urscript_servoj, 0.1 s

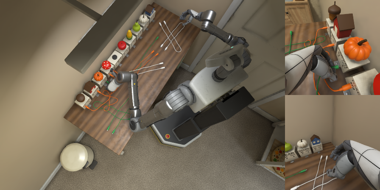R joints 14 47 -16 129 34 -73 76, 599 -271 173, 18 51 -84, 94 -34 0, 40, tips 14 23 134, 25 79 135, 6 79 135, -11 80 131. L joints 1 35 -13 119 4 -106 147, 509 464 32, 57 -6 -82, 39 -86 34, 0, tips 18 -39 122, 19 -60 124, 7 -49 67, -11 -47 60. Torso joints 766. Base. Camera -37 611 1513, 21 -20 -96, -55 -84 6
servoj([0.2524, 0.8276, -0.2847, 2.2527, 0.5857, -1.2783, 1.3328]) # right
rq_move(157) # right
set_thumb([0.014, 0.023, 0.134]) # right
set_index([0.025, 0.079, 0.135]) # right
set_middle([0.006, 0.079, 0.135]) # right
set_ring([-0.011, 0.080, 0.131]) # right
servoj([0.0220, 0.6178, -0.2187, 2.0780, 0.0723, -1.8465, 2.5618]) # left
rq_move(255) # left
set_thumb([0.018, -0.039, 0.122]) # left
set_index([0.019, -0.060, 0.124]) # left
set_middle([0.007, -0.049, 0.067]) # left
set_ring([-0.011, -0.047, 0.060]) # left
set_torso([0.766])
set_base([0.000, 0.000, 0.0000])

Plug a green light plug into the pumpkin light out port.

rq_move(158) # right
servoj([0.0223, 0.6155, -0.2219, 2.0776, 0.0691, -1.8464, 2.5630]) # left
set_thumb([0.018, -0.049, 0.118]) # left
set_index([0.021, -0.051, 0.119]) # left
set_ring([-0.011, -0.046, 0.060]) # left
set_base([0.000, 0.000, 0.0002])
